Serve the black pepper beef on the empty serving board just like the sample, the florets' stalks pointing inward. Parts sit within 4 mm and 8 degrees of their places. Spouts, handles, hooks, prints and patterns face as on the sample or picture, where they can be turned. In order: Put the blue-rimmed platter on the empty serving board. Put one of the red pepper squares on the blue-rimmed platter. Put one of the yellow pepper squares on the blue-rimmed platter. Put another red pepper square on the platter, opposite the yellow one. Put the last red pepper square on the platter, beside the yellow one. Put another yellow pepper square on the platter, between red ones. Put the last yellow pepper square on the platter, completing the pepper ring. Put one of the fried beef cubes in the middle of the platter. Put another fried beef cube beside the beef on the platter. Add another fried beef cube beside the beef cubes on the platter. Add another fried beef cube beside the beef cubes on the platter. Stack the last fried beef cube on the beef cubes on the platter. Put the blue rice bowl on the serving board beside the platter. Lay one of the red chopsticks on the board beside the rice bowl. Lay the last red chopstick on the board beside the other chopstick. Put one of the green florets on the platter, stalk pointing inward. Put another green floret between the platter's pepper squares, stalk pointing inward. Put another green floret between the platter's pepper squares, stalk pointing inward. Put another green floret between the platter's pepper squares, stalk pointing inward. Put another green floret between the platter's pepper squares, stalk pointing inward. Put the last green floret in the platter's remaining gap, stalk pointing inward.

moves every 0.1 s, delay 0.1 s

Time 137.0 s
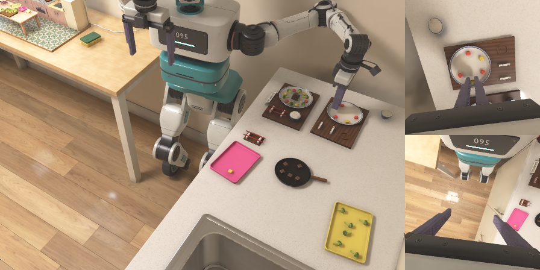C547 R459682505500600500591500459128e420631567 L623740509500600500445500416013e618687583

L500503500
L500507501
L500508501
L500507501
L500505500
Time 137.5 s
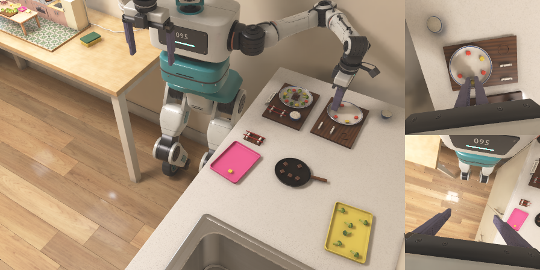C547 R460682505500600500591500459128e420631567 L623742510500600500445500416013e618688584

L500503500499500500505
L500502500
hold
hold
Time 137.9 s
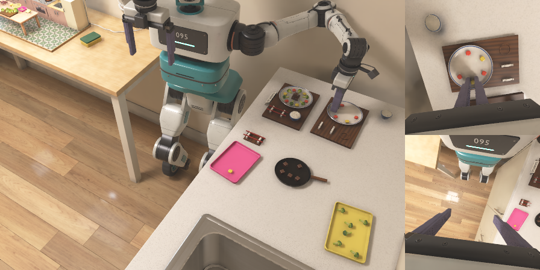C547 R460682505500600500591500459128e420631567 L623744510500600499445500416015e617688584

L500498499500500500507
L500493500
L498489499500498500500
L487488491500492500500
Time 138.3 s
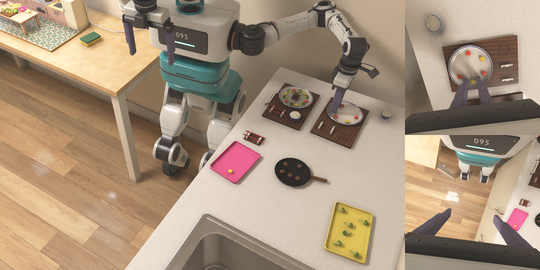C547 R460682505500600500591500459128e420631567 L623742510500600499446500416025e618687584

L475488482501486500500
L466491476501483500500
L461494473500482500500
L459495472499481501500e508498466
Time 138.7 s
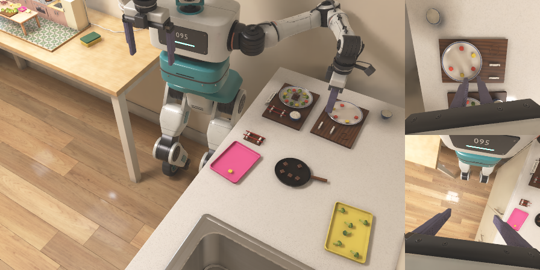C547 R460682505500600500591500459128e420631567 L611737501501600500465500406025e620683573

L459496471499481501500
L459497471500482501500
L459498471500482500500
L459498471500481500500
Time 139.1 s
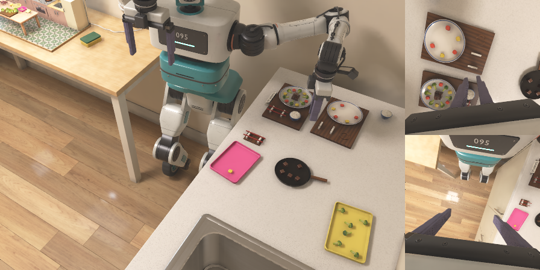C547 R460682505500600500591500459128e420631567 L593735489500600500492500400025e623683553

L459498471500481501500
L460498471499481501500
L459499471499481500500
L459499471500481500500
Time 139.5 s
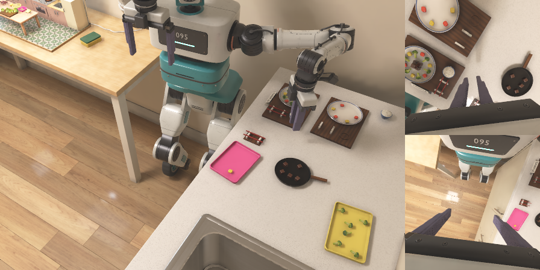C547 R460682505500600500591500459128e420631567 L575735476501600500521500402025e619690528

L460500471500481501500
Re500500500 L461500473499482501500e473520452
L463500474499483500500e474505460
L462499473499483500500e472499464
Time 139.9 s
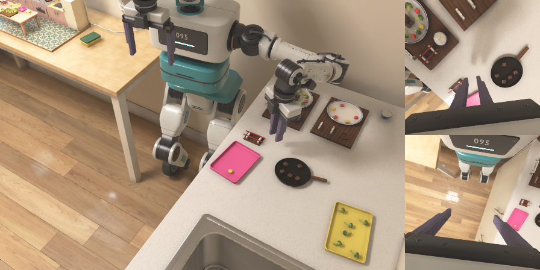C547 R460682505500600500591500459128e420631567 L557734464500600500547500412025e607699506

L460501472500482500500e469499465
L460502472500482500500e468496468
Re500501500 L459502472499482501500e468489473
L460503472499482501500e469483478
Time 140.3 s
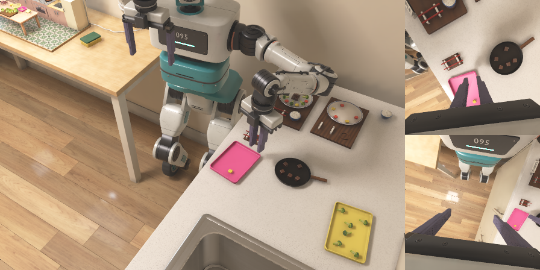C547 R459682505500600500591500459128e420631567 L539735452501600501569500428025e592697492

L463504473499482500500e471481482
L470507477499483500500e476487487
L478511483499484501500
L487514489499489501500
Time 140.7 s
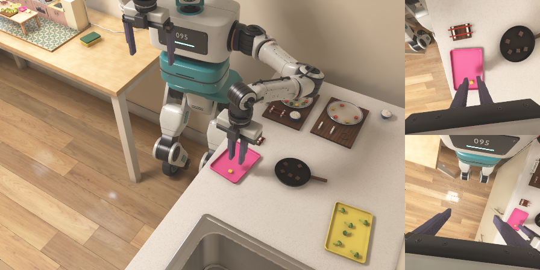C547 R459682505500600500591500459128e421631567 L524737442501600500586499449025e580692485

L494514494
L498509497500499501500
hold
hold
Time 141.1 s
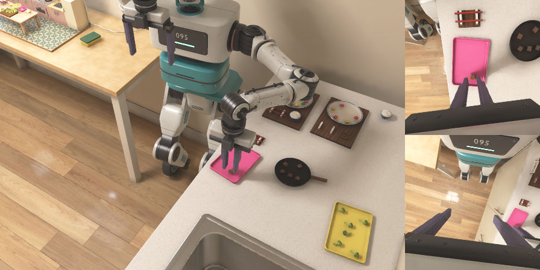C547 R460682505500600500591500459128e421631567 L522742439500600500590500456025e579693484

L500504499500500500497
L500509499500499500496
L501510499
L501509500500499500500
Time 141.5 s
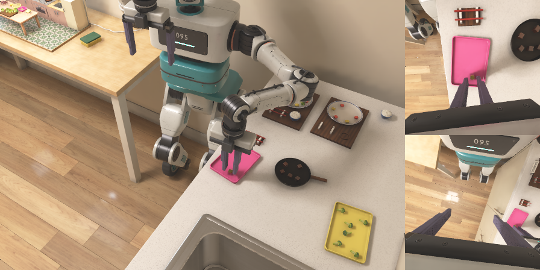C547 R460682505500600500591500459128e421631567 L522744439500600500590500456025e579694484

L500506500
L500504500
L500502500
hold
